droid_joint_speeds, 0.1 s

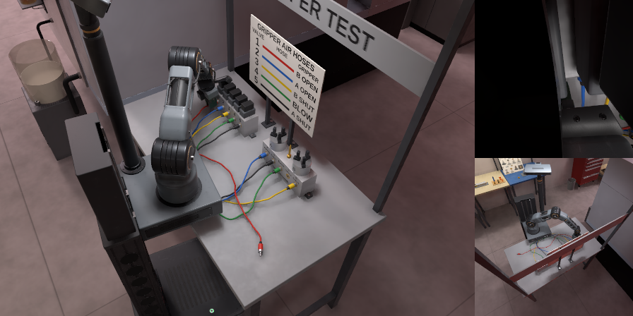R joints -60 51 86 -11 37 59, 352 460 57, 16 4 -99, 16 -99 -1, 16. Torso joints 583. Base. Camera -84 -848 1227, 26 61 -75, 92 -40 0

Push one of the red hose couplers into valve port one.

[0.00, 0.03, -0.05, 0.02, 0.06, -0.05, 0.66, 0.000, 0.000, 0.000, 0.00]
